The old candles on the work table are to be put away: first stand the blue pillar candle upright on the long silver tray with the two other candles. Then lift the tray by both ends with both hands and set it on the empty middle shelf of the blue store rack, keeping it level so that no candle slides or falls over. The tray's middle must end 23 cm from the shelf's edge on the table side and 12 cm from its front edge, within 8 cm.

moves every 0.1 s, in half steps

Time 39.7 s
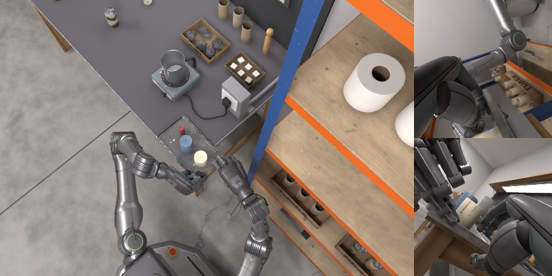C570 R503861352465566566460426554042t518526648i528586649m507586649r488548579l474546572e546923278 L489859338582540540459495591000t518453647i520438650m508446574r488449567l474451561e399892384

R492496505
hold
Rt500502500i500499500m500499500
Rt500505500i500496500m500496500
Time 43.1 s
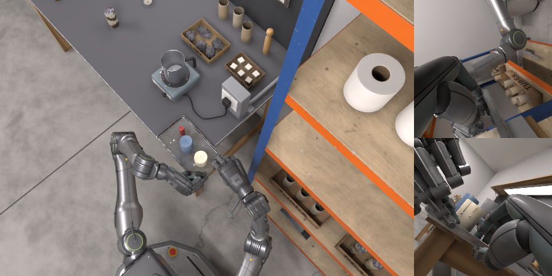C570 R502861353461566565458425551010t519539647i528566649m507566648r489550570l475549564e546923278 L490859338582540541457495590000t517453648i520439649m508446574r488449567l474451561e399892384

R503500502498486499500 L511502493
R502500501498486499500t501521493i498489496m500491496r499500499l500500499 L511500493500496500500
R501500503498486499500t501523492m500491496r499500498 L513502491
R499500502499486497500 L513500491499498502500
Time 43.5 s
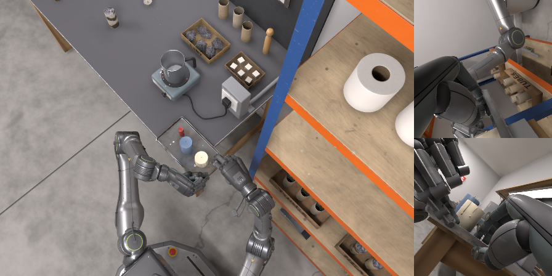C570 R503861353456565562454425547009t519538648i528565649m507565648r488550569l474549563e548922277 L491860338581540543455495589000t517454648i520439649m508446574r488449567l474451561e403892385

R499500502499486497500t501525491i497488495r500501499l500500499 L514502492500498500500
R499500502499488497500 L511500493
R497500501497490498500t501527490i497487495m499490496r500501499l500501499 L510502492500498500500
R496500502497490498500 L509500494
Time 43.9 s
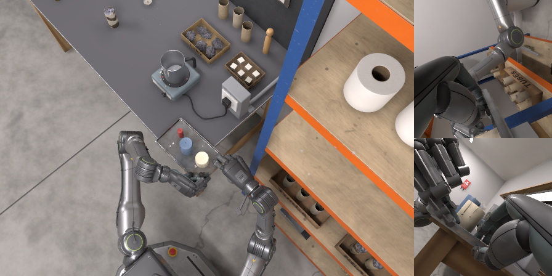C570 R504861353453565559451425544009t519538648i527565649m507565648r488551568l474549562e550920277 L492859337580540545453495588000t517454648i520439649m508446574r488449567l474451561e407892385

Rt501529489i498487494r500501498 L509502494
R494500501498494499500
L506502494
hold
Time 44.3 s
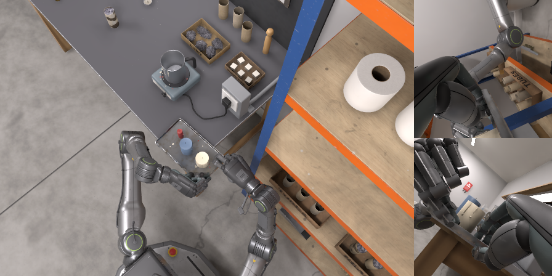C570 R504861353451565558451424543009t519538648i527564648m506565648r488551567l474550561e550920276 L493860337580540545453495588000t517454648i520439649m508446574r488449567l474451561e409892385

R494500501498498496500
hold
hold
R494502501498496496500 L506502494
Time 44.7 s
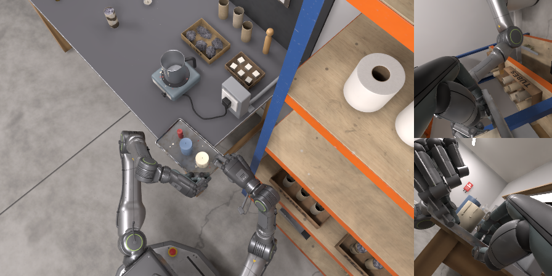C570 R504861353451565558450425543009t519538648i528564648m506565648r488551567l474550561e550919276 L493860337580540545453495588000t517454648i520439649m508446574r488449567l474451561e409892385

R494502501498494496500 L507502493
R494502501498492496500 L509502494
R494502501497492498500 L509502494
R492502502497492498500 L509502494
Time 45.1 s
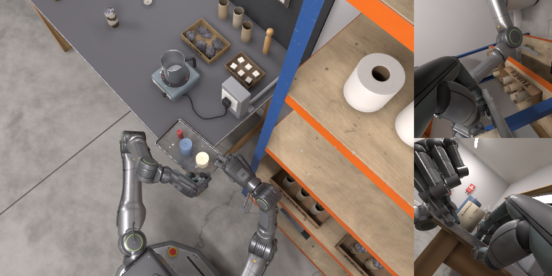C570 R504861353449565556449425541009t519538648i528564648m506565648r488551567l474550561e551918276 L493860337580540545453495588000t517455648i520439649m508446574r488449567l474451561e410892385

R492500502t500530489m500492497l501500499
hold
R491502499499496497500 Lt502470486i505526487
R491502499
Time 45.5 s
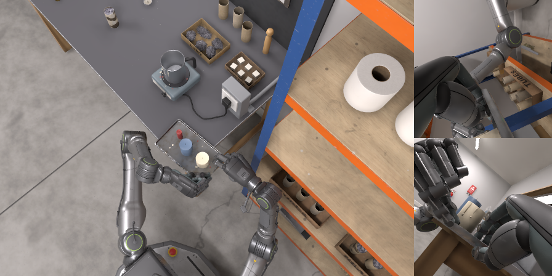C570 R504861353448565555448424540009t519538648i527564648m506565648r488551566l474550561e551918276 L494860337580540545452495588000t518455648i520440649m508446574r488449567l474451561e411892385

L506502494
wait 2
Lt500484495i502513495
Rt499530488i498488495 Lt500500501i500500501
L504502493500500500500t500501500
Li500499500
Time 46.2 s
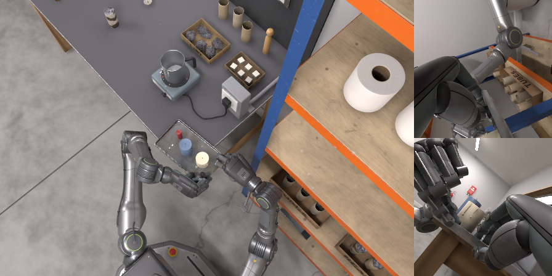C570 R504861354447565555448424540009t518538648i528564648m506565648r488551566l474550561e551918276 L494860337580540545453495588000t517459649i520440649m508446574r488449567l474451561e411892385

Li500499500
Lt501498499i500498500
Lt500501499i499494500m500500501r500500501
Lt501505499i498487501m500500502r500502505l501502503
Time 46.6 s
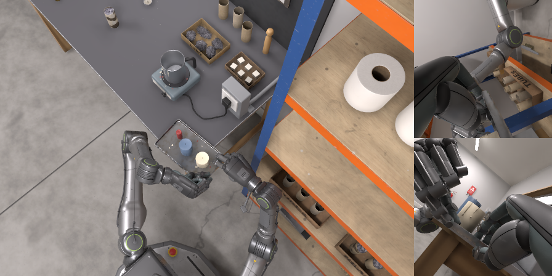C570 R504861354447565555449424540009t518538648i528564648m506565648r488551566l474550561e551918276 L494860336580540545452495588001t517461648i520438649m508446575r488449567l474451561e412892385

Lt501505499i498489500m500502508r500502504l501502506
Li499493500m500502510r500502508l500501504
Lt501503500m500500506l500501502
Lm499499504r500501505l500500502
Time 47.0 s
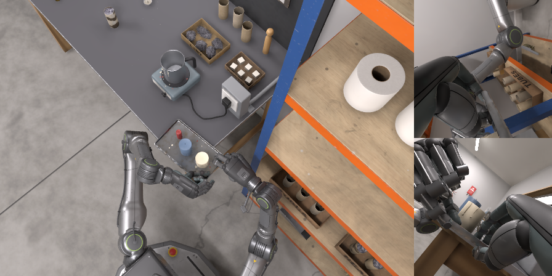C570 R504861354447565555449424540009t518538648i528564648m506565648r488551566l474550561e551918276 L494860336580540545453495588010t517465647i518426649m508448584r488452575l474453566e412892385

L497490498t502501501m499500503
Rm500493497 L493474493499502502500m500501504r500500502l500500502
R494500499 L478460491493502503500t502507501i500494500m500500502l500500502
R494500499496502495500 L458452488482504506500t500504500m500500501
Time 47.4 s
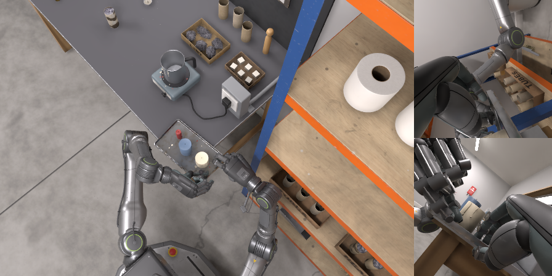C570 R503861354447565555449424540009t518539648i528565648m506565648r488551566l474550561e551918276 L493857336580541544453496588013t519468648i518425649m507448588r488452578l474453568e412890385

L438456494471504508500t499503500i499495500l501500502
R494498499498504496500 L425460503463506510500t499503500i499495500
R494498499498504496500 L419470520458506511500t499506500i499492500
R497498498498506496500 L416476537455506512500
